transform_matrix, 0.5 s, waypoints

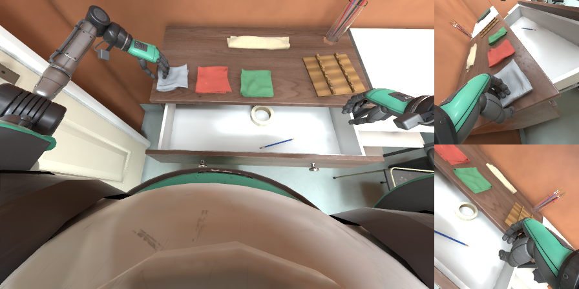R 374 -393 231, 5 2 -100, 96 28 5, 22, tips 15 28 124, 21 65 125, 4 65 125, -12 66 122, -27 68 109. L 538 299 169, 0 -1 -100, -18 98 0, 28, tips 15 -25 124, 21 -68 125, 4 -68 125, -13 -69 121, -27 -71 109. Base. Head 6 66. Camera 93 6 642, 33 4 -94, 10 -100 -1
right matrix: -0.284 0.958 0.048 0.374 0.959 0.283 0.017 -0.393 0.003 0.051 -0.999 0.231; gripper: 0.022; thumb: 0.015 0.028 0.124; index: 0.021 0.065 0.125; middle: 0.004 0.065 0.125; ring: -0.012 0.066 0.122; little: -0.027 0.068 0.109
left matrix: -0.984 -0.176 -0.004 0.538 -0.176 0.984 -0.005 0.299 0.005 -0.005 -1.000 0.169; gripper: 0.028; thumb: 0.015 -0.025 0.124; index: 0.021 -0.068 0.125; middle: 0.004 -0.068 0.125; ring: -0.013 -0.069 0.121; little: -0.027 -0.071 0.109
base: 0.000 0.000 0.000
head: 0.099 1.149

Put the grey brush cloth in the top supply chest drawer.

right matrix: -0.284 0.958 0.048 0.374 0.959 0.283 0.017 -0.393 0.003 0.051 -0.999 0.230; gripper: 0.023; index: 0.021 0.066 0.125; middle: 0.004 0.066 0.125; ring: -0.013 0.065 0.122
left matrix: -0.984 -0.176 -0.005 0.538 -0.176 0.984 -0.005 0.299 0.005 -0.004 -1.000 0.166; gripper: 0.019; thumb: 0.015 -0.029 0.124; index: 0.021 -0.065 0.126; middle: 0.004 -0.063 0.126; ring: -0.013 -0.064 0.121; little: -0.027 -0.066 0.109
